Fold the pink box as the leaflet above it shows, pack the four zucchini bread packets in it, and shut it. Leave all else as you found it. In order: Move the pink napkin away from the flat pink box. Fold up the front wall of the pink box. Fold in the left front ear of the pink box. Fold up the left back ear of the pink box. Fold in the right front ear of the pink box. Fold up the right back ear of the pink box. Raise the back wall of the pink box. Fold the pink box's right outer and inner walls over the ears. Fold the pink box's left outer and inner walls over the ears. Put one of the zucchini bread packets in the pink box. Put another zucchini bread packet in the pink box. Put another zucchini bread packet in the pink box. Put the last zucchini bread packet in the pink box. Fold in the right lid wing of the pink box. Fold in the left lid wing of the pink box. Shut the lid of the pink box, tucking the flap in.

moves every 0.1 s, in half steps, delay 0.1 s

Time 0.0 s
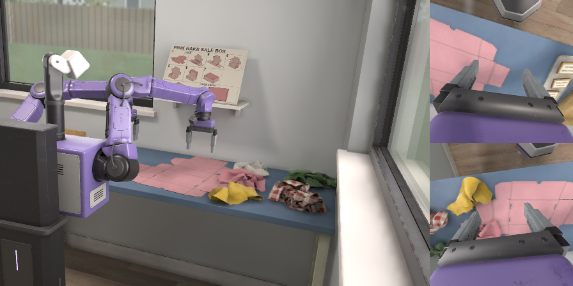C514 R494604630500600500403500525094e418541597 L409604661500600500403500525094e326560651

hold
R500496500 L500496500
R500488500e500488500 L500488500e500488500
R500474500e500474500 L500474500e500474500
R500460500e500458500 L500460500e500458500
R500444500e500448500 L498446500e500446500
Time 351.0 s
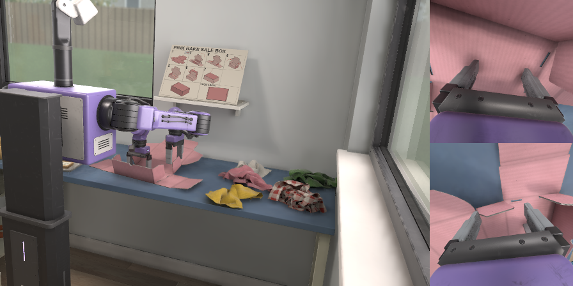C514 R463635686499600498457498410094e492570609 L421653687500600500408500539094e340579681

R481486460481500510500
R479492460484500508500
R481498460484500508500
R487504470
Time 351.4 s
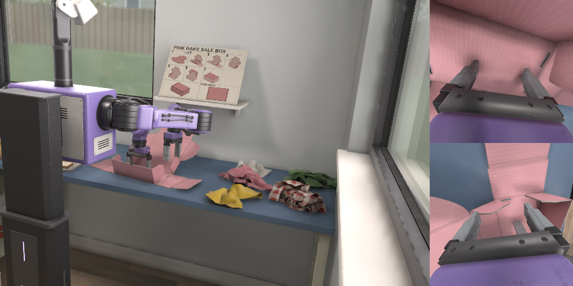C514 R460631680496600492457491410094e493568608 L421653687500600500408500539094e340579681

R491510479
hold
hold
hold
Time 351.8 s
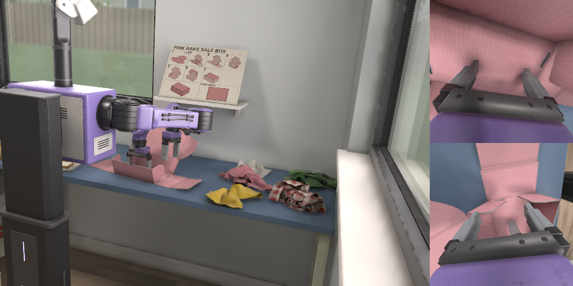C514 R459630678496599490458489410094e493567607 L421653687500600500408500539094e340579681

hold
R498516493493504502500
R496518485495508503500
R488518472495510503500
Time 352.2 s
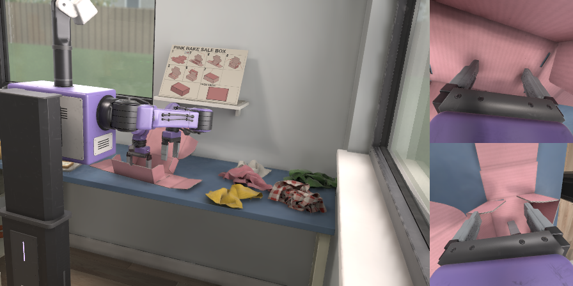C514 R458630677496599490456489411094e494567607 L421653687500600500408500539094e340579681

R484518463e512508474
R478520456490504506500
R478520454488502505500
R479522460
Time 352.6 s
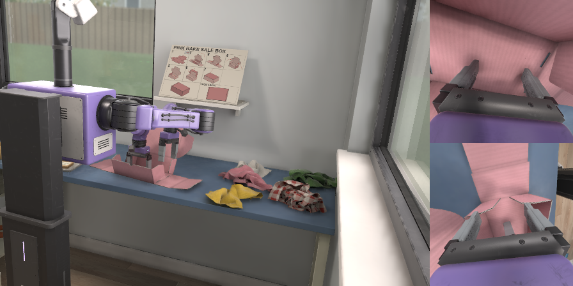C514 R455631671495599490454489412094e496567603 L421653687500600500408500539094e340579681

R483522467
R491520479498500501500
R495520488502500499500
R499518496507500498500
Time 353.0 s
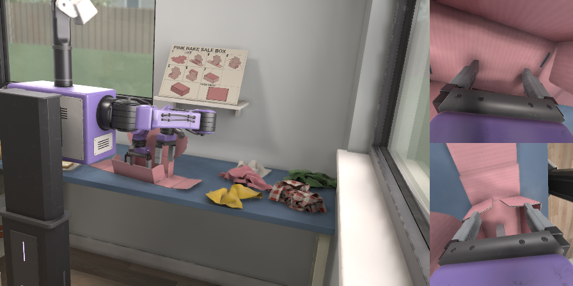C514 R453632666495599490454489412094e497567600 L421653687500600500408500539094e340579681

R502518500507502498500
R503518503
R504518507502500499492
R504520509500500500500
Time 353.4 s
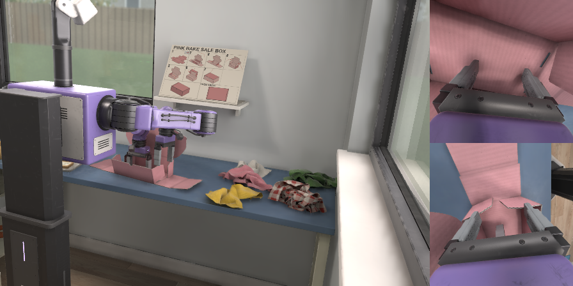C514 R453633666497600494453493412086e497567599 L421653687500600500408500539094e340579681

R504520509500500500494
R504522509500500500500
R505524512502500499493
R505526512
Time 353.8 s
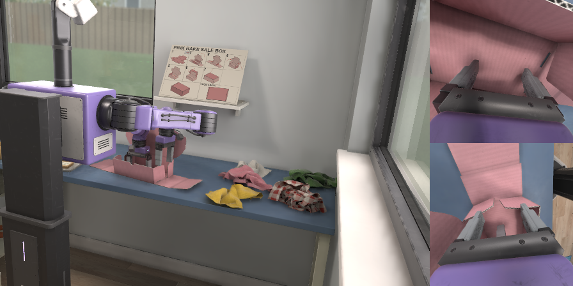C514 R453633667498600495453495412072e497568599 L421653687500600500408500539094e340579681

R505526512502500499494
R503528511502500499500
R503526511502500499493
R503528511502500499500
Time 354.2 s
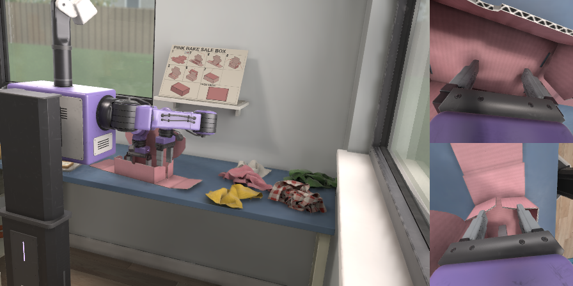C514 R454634668500600498453498412058e497568599 L421653687500600500408500539094e340579681

R502526509502500500500
R502526507
hold
hold
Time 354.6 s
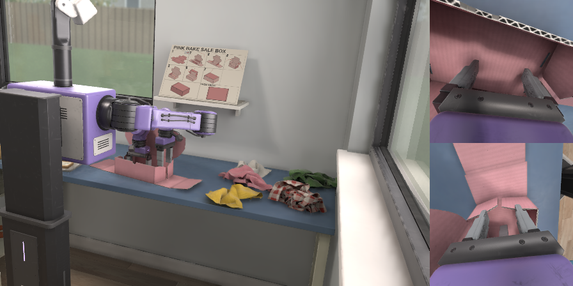C514 R454634668500600500453500412058e497568598 L421653687500600501408500539094e340579681

hold
L497526505498500500500
R501528504 L497516503498504500500
R501530502495500503500e498516500 L496496501498512500500
R500530502495500503496 L494470499500518500492
R500532500 L494434501500516500500e482468514
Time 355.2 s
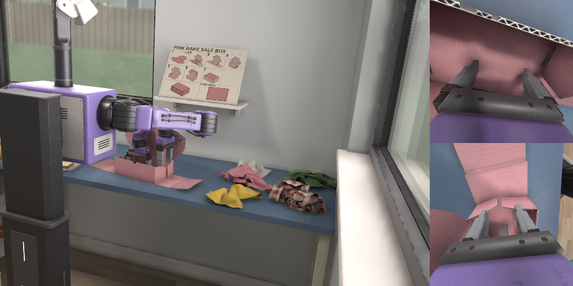C514 R454634668500600500453500412056e497568598 L421653687500600500409500541091e339578682

R500532498 L497400505500512500492e484452517
L492386508e479444518
L481390518498502501488e471442518
L453418532e448454520
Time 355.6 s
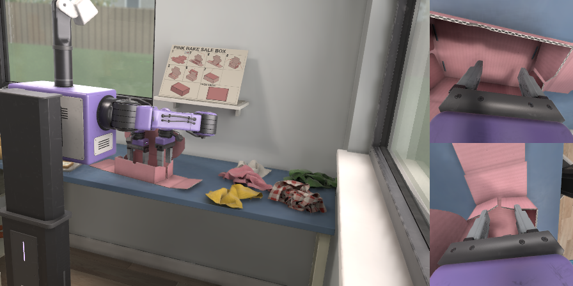C514 R454635669500600499453500412055e497569598 L419639687501600501412500547066e336571684

L428450544498500501488e425468521
L411482552e413490518
L411508552500500502492
L433538539
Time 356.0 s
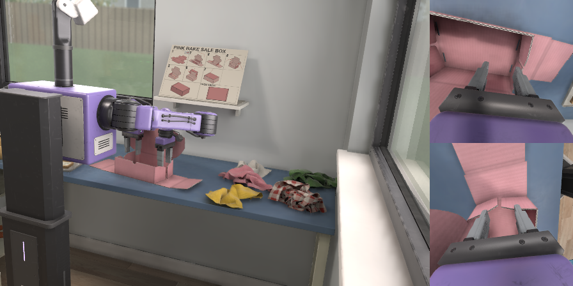C514 R454635669500600500453500412055e497569598 L409630693501600500412500547045e324567687

L459564525500500502493
L485580513e487542495
L499582506500500500495
L503570503
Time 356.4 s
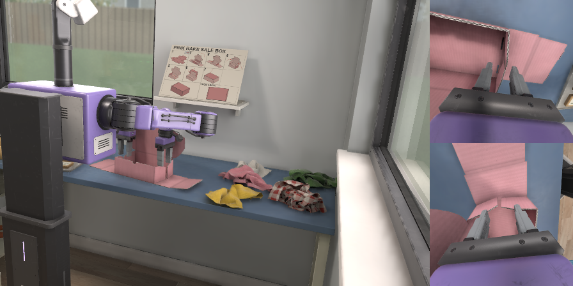C514 R454635669500600499453500412055e497569598 L402638696500600500412500547034e320572687

L505554503500500500492
L507534504
hold
hold
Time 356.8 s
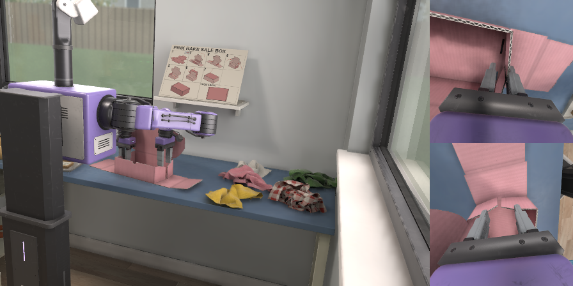C514 R454635669500600500453500412055e497569598 L402646696500600500412500547026e321575686

hold
hold
L506504501500500500481
hold
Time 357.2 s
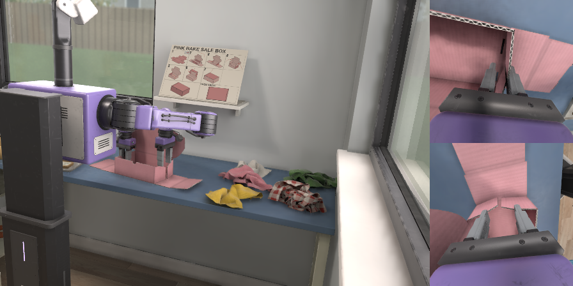C514 R454634669500600500453500412054e497569598 L402646697500600500412500547018e321575686

L506504501
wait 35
R501532496
hold
hold
hold
hold
hold
hold
hold
hold
hold
hold
hold
hold
hold
hold
hold
L504506501
L504508501
L504510501
hold
hold
R501512496
R503492497497502503500
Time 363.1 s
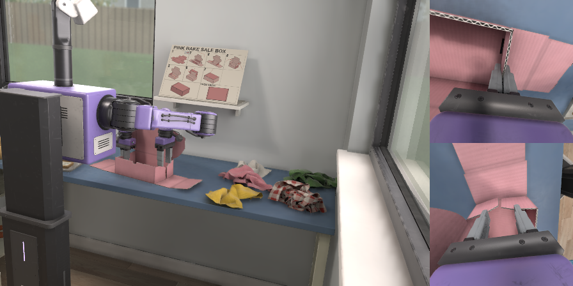C514 R453635668500600500453500412054e497569598 L402646697500600500412500547007e321575686

R508470492498508510500
R519452490500516516490
R533452481502532527500e522488433
R547466474505546538493
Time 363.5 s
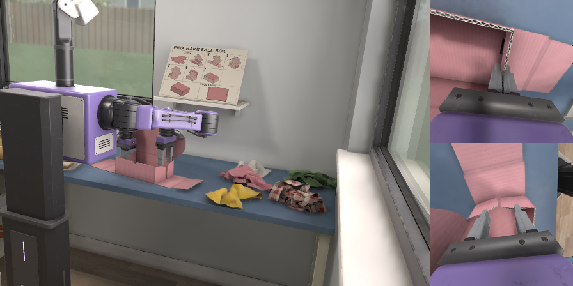C514 R455630667495600499449497414043e499566594 L403646697500600500412500547007e321575686

R558484467505558547500
R564494466506562551493
R566496467506564551500
R568496467506564551493
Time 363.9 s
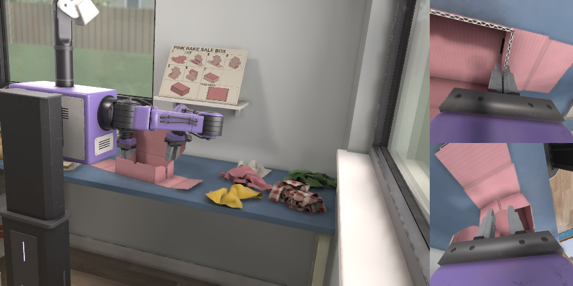C514 R463627662473596506429485431029e502566577 L403646697500600500412500547007e321575686

R569494469506564551500
R569494469506564551494
R567494469500562551500
R565494469493560554494
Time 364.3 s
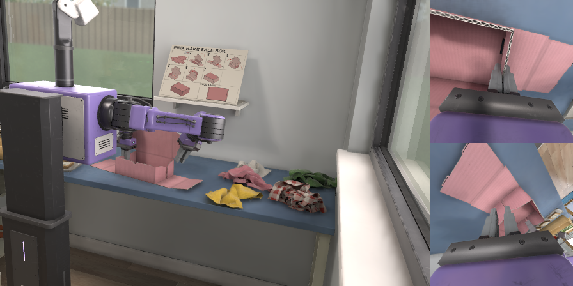C514 R473626657453586521417466456016e502564562 L403646697500600500412500547007e321575686

R563494470487558554500
R561494470482556557497 L498510501499500498500
R560494471480554557500 L498510501494500490500
R560494473480554559495 L495510503490500483500
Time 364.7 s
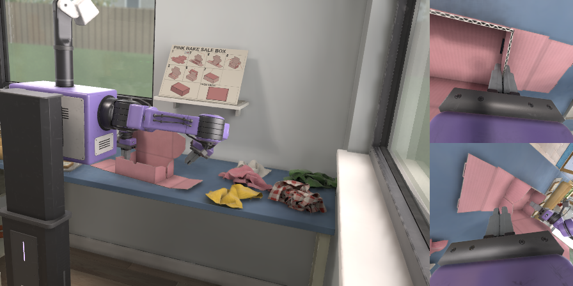C514 R482625652439572533421440484005e501563555 L403646697501600500412501547007e321575686

R558496475478550556500 L493510504485500476500
R550496479479546554500 L490510506484500471500e440528494
R536500486478532548500 L488510505483500469500e436532491
R520504493479520542500 L488510505481500467500e435536486
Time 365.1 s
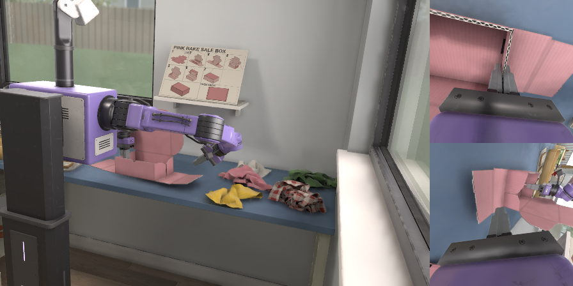C514 R491624648430557543441420510000e500563552 L403646697513599494413514547007e313578686

R507506498482508533500 L488510505481500467500e438536485
R497506503486502523500 L490512506481500467500
R478500513 L490512506481500467500
R457494525 L490512506481500467500
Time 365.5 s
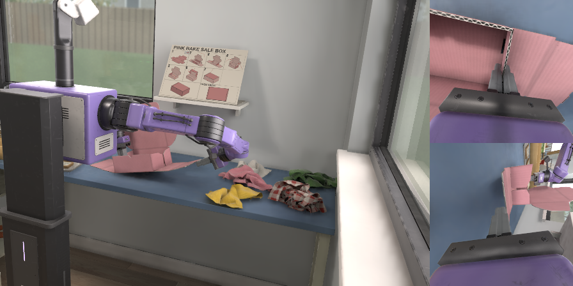C514 R492625648423548542457412521000e501565556 L401647698529594485417533545007e304583684

R431488537 L490512506484500471500
R412482549 L493512504489498479500
R403474553 L495510503493498488500
R405468553
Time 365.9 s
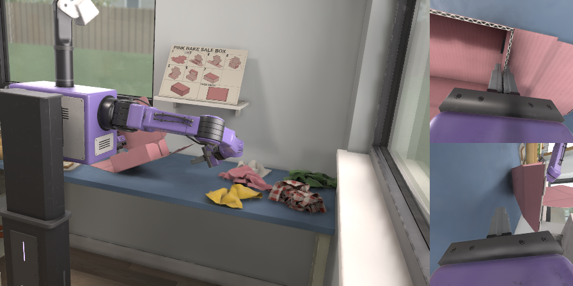C514 R483623653422547542458412522000e501565557 L400647698543588478423548542007e299586682

R417470546 L498508501499500498500
R433474537
R457482525
R476490513
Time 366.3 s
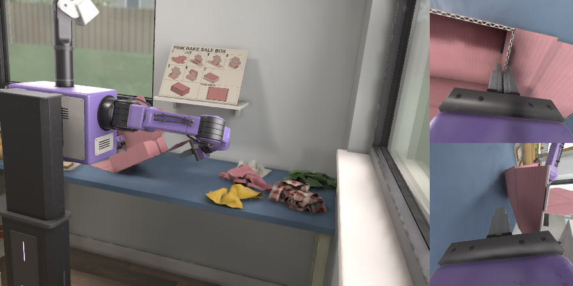C514 R470619660422547541458412522000e502565559 L400647698544587477424550541007e298586682

hold
hold
hold
hold
hold
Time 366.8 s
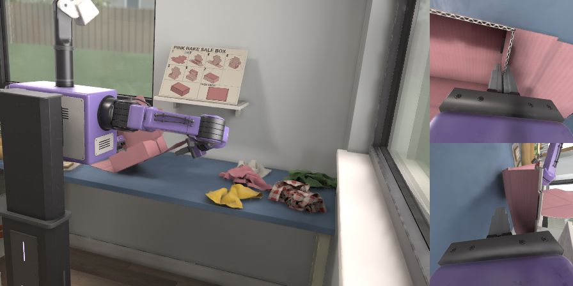C514 R468618661422547542458412522000e502565559 L400647698544587477424550541007e298586682

R500500500
R499498498
R499496498
hold
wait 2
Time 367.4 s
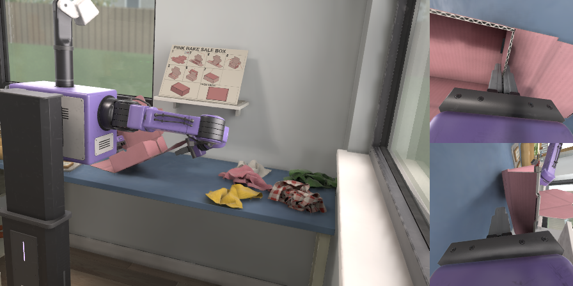C514 R468618660422547542458412522000e501565558 L400647698544587477424550541007e298586682

R493492504
R486482507
R476466513
R469458517
R459458523 L500508500500500502500
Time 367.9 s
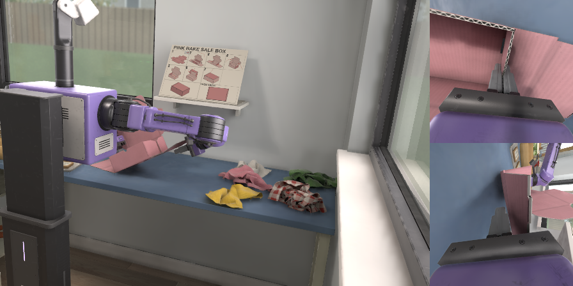C514 R466615661422547542458412522000e501564558 L400647698544587477424550541007e298586682

R457468526 L500508498501500504500
R457488525 L503508497503500511500
R464512520 L505506495508500516500
R474538514 L507508496512500526500e536488511
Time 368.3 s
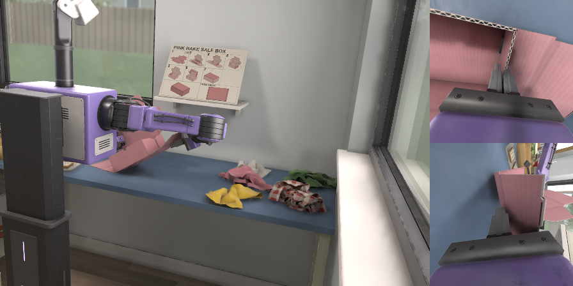C514 R460610665422547542458412522000e502564561 L400647698543588477423548541008e299585682

R484558508e500520518 L510510494517500533500
R488574505 L510514492519500540500
R491582504 L512516493521500542500
R493586504 L510518494523500543500
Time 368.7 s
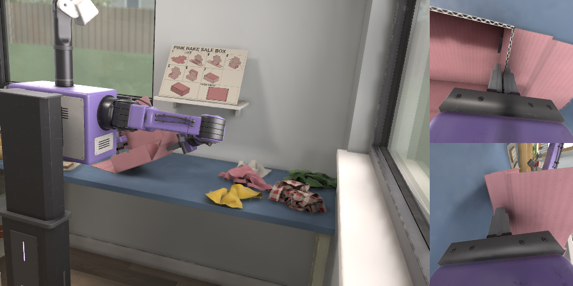C514 R457618666422547542458412522000e502567563 L401647698530594484417533544007e307582684

R492586506500500500510 L509522496523500543500
R494582507500500500508 L507524498521500540500
R495572505498500500527 L504526499518500535500e571486503
R499546504 L502526499514500528500e554496499
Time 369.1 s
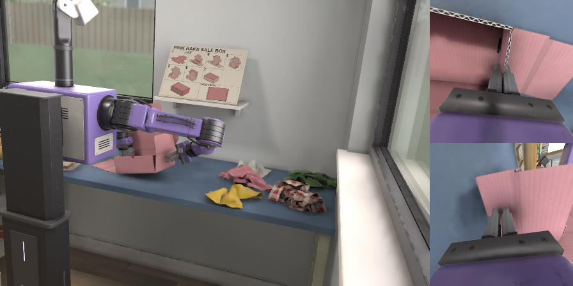C514 R456630666422547542458412522008e502570567 L403647697511599495412512546008e317577686

R497518505498500500523
R490498508497500495500
R480486514494500490510 L500524498502500509495
R469486519490500483500 L500524498
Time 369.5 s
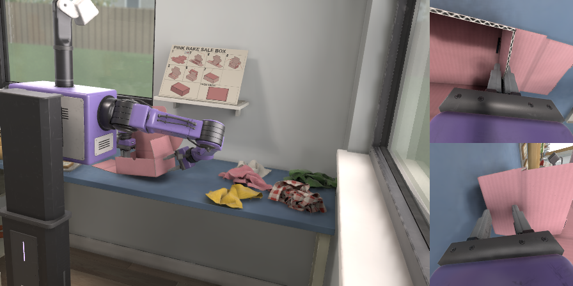C514 R457634666423548542458412523055e502571568 L403648697504600499412504547010e319577686

R459490525487498476506
R459498525483498469500
R463504524482498465500
R470508522482500465500
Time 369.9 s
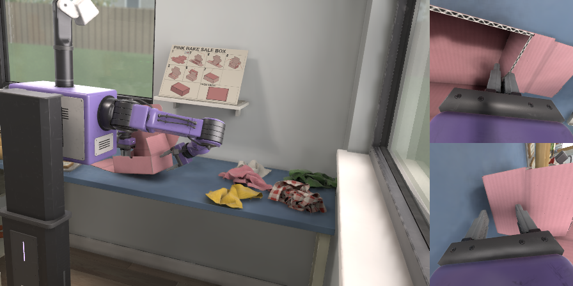C514 R453633667429560538447420528059e502569570 L403647698506600498411506546010e318577686

R472510520485500470500 L502528492503504513495
hold
R499506506
R501504504497500495500
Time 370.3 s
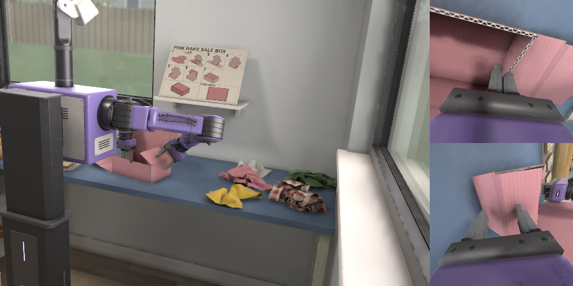C514 R449634670439572533437431534061e502567575 L403648697502600500412501547006e321576686

hold
hold
hold
hold
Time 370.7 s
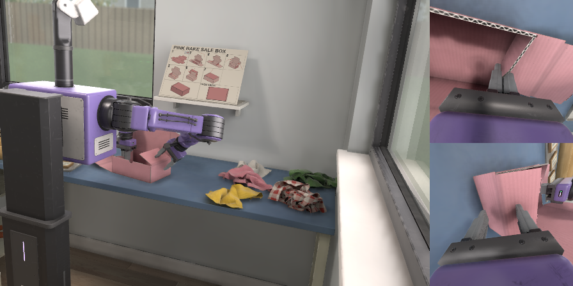C514 R449634670440573532436432534061e502567575 L403648697501600500412501547006e321576686

hold
R495508505496502493500
R486512507490502483495e499498520 L498524500
R477516511484504473500e496498542 L498526500
R472520512478504464492
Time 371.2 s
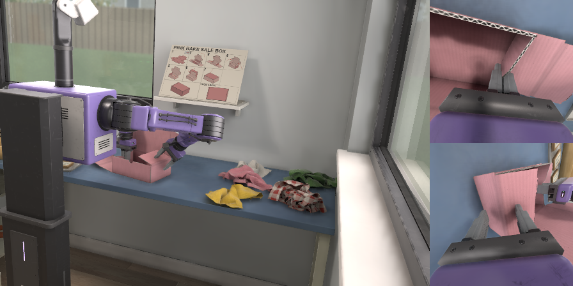C514 R448635670444577530432437537056e502567577 L403648697501600500412501547006e321576686

R479520511475504457500 L498528500
R488520507474502453496
R499518506473502450500
R503520505473500452493
